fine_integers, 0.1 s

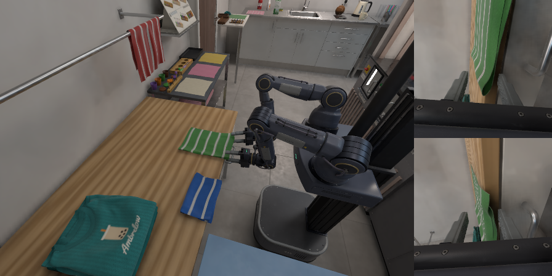R 517 -84 828, 96 24 -15, -16 0 -99, 50. L 516 75 830, 99 0 -16, -16 0 -99, 50. Base. Camera 427 784 1650, 21 -69 -69, -96 -29 0
51669,-8443,82814,-14150,11453,-9381,5019,51571,7463,82978,-13253,13261,-11269,5007,0,0,0

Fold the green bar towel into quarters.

51748,-8370,82835,-14154,11451,-9384,1019,51550,7526,82906,-13258,13270,-11261,1007,-6,10,-2
